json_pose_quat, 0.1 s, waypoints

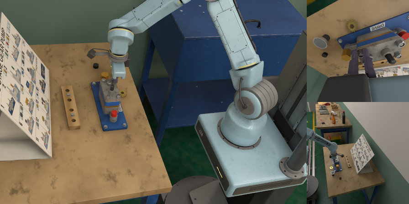R 480 -258 101, 0 1 -100, 13 99 1, 12. Camera 821 788 1071, -32 -65 -69, -94 28 17
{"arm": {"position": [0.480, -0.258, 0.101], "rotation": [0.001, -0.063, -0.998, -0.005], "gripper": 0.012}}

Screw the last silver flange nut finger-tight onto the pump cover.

{"arm": {"position": [0.481, -0.258, 0.101], "rotation": [0.000, -0.124, -0.992, -0.010], "gripper": 0.019}}
